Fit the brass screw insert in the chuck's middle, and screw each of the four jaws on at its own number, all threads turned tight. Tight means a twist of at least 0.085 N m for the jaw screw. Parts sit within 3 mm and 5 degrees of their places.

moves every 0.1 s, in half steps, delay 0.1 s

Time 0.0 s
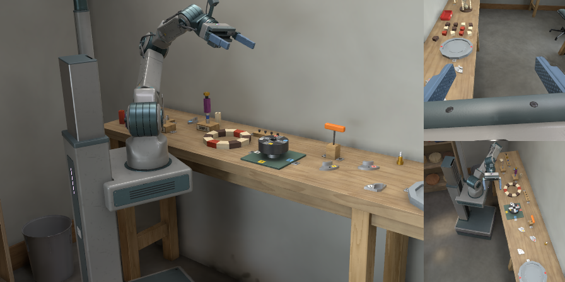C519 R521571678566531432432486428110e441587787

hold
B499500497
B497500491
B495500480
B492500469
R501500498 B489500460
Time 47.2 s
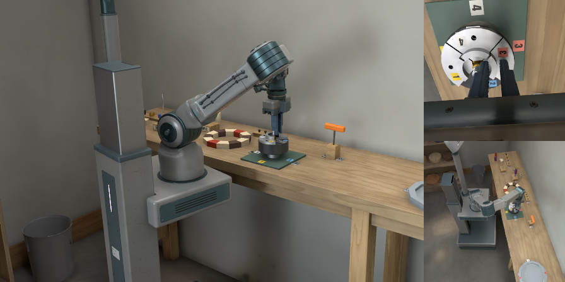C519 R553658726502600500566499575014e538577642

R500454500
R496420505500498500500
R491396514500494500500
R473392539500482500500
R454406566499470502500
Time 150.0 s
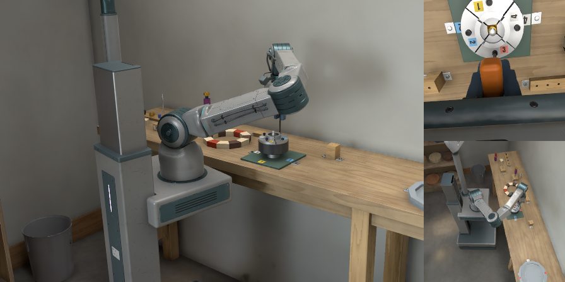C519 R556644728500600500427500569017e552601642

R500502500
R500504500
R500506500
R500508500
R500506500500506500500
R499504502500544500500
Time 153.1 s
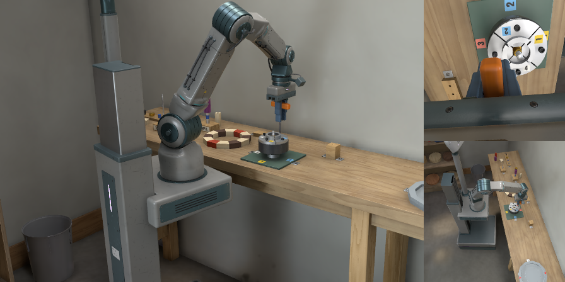C519 R557646729500600500418500443017e514551662

R498500499500564500500
R500500500501524503500
hold
R500500500500500500500
hold
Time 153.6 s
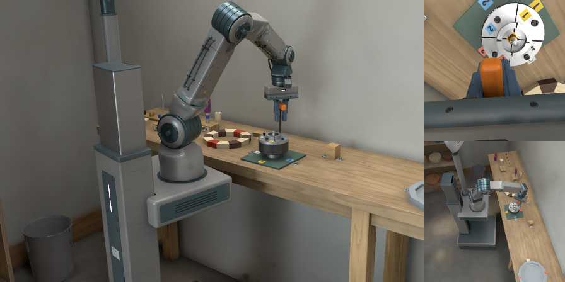C519 R556646729500600500402500479017e513551662

hold
R500490500
R500482500500492500500
R502486501502456501500e517512478
R502496501502414501500e540530462
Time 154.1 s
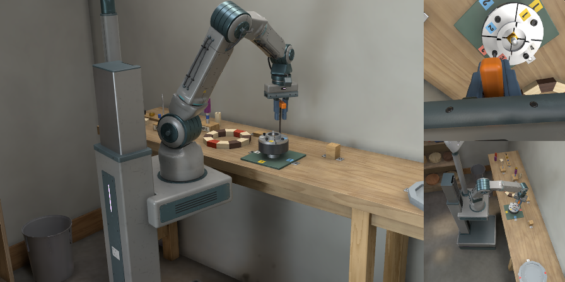C519 R556644729500600500406500466017e514551660

R504500501502394501500
R501500503503390499500
R500500504503390499500e553548462
R499500502501390498500
R501500503500390500500
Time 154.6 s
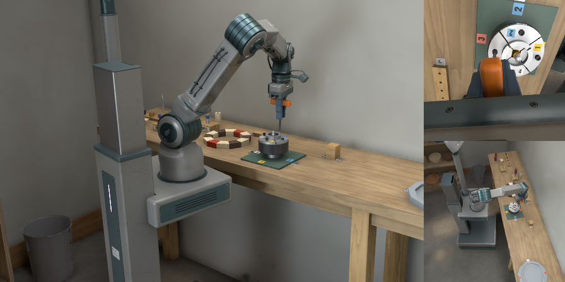C519 R557644729500600500469500405017e527563650

R499500504502390501500e553558473
R499500502502390501500
R497502501502390501500
R497500503500390500500e544558486
R497500501502390501500
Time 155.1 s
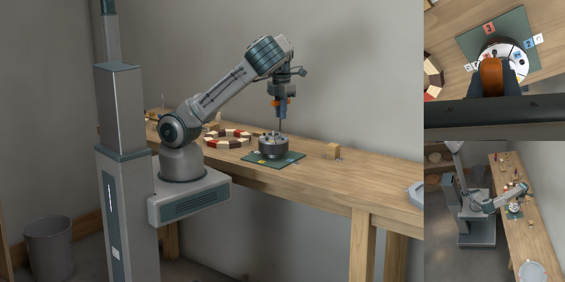C519 R556644730500600500565500424017e539578644

R498500499502390501500
R497500501503390499500e536558494
R497502501501390498500
R498502499500390500500e532556501
R496500499500390500500
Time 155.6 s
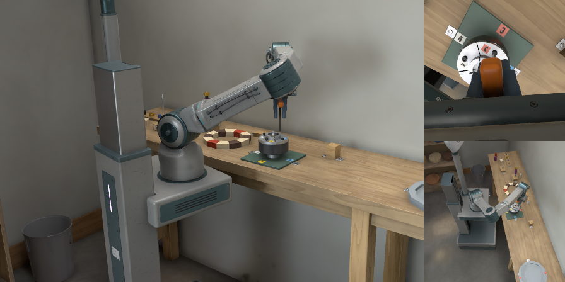C519 R556644730501600500599499516017e549593642

R498502499502390501500e526556504
R499502497502390501500e516534504
R499502497500390500500e508518501
R499500497500390500500e503506499
R499502497500390500500e503508499
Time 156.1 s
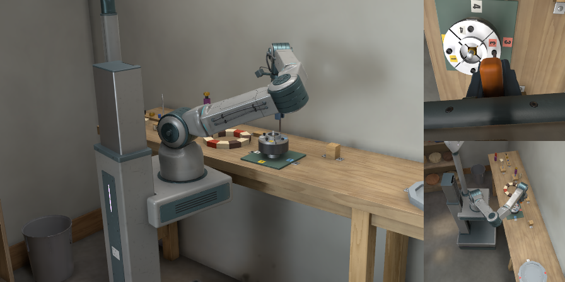C519 R555644729500600500539500592017e552601642

R501500496500390500500e499498497
R501500498502390501500e499500497
R501500498502390501500e498498495
R501502498502396501500
R501500498500434500500
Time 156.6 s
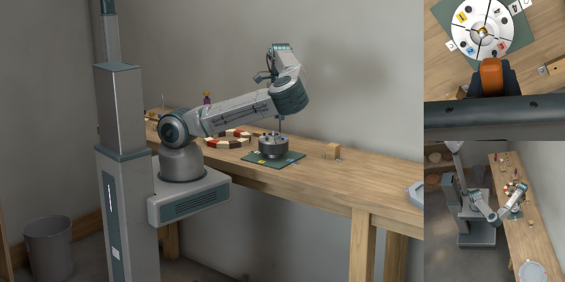C519 R556644729500600500442500582017e553603642

hold
hold
R500500500500500500500
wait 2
R500502500
hold
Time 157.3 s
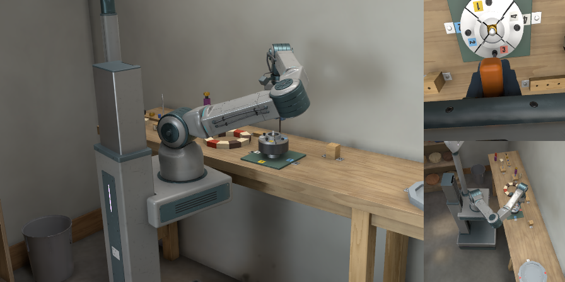C519 R556645728500600500427500569017e553604642

R500504500500498500500
R500506500
R500508500
R500506500500508500500
R500504500500544500500
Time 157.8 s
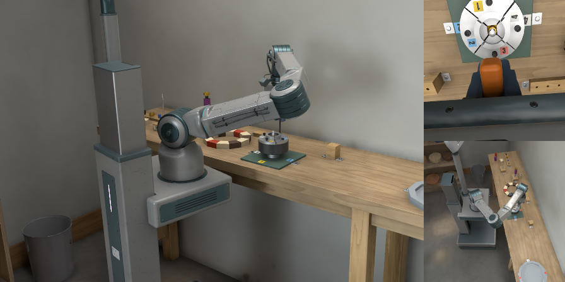C519 R556646728500600500428500570017e553604642

R499504502498584499500
R499504502498604499500e478452496
R499504502498608499500
R499504502498608499500
R501502503498610499500e473448503
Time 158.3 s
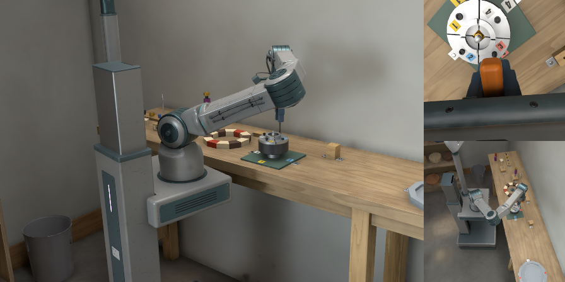C519 R556646729500600500498500600017e547592641

R501502503498610499500
R501502503498608499500
R501502503498608499500
R502502501498608499500e466448511
R502502501500608500500
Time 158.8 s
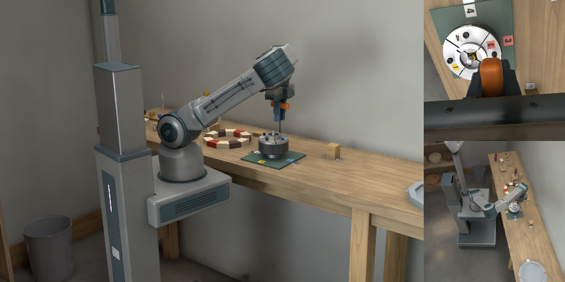C519 R556646730500600500583500555017e539577644

R502502501500608500500
R502502501498606499500
R503502499497606501500
R503502499497608501500
R501502498498608499500
